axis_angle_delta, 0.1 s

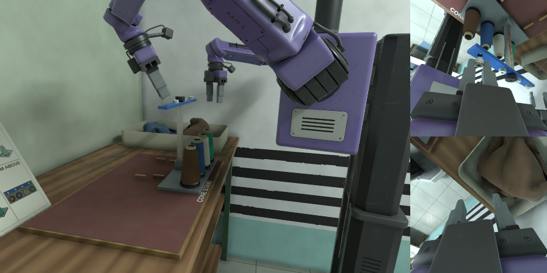R 457 -309 236, 0 0 -100, 91 -41 0, 50. L 439 142 290, -36 -30 -88, 65 -76 0, 16. Base. Camera 62 762 341, 37 -90 -23, -92 -38 3

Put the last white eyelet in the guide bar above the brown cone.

right position: 0.0 0.0 0.0
left position: -0.4 -0.5 -0.7; rotation: -0.51 -0.84 -0.18 0.1; gripper: 1.0
base: 0.0 0.0 0.0
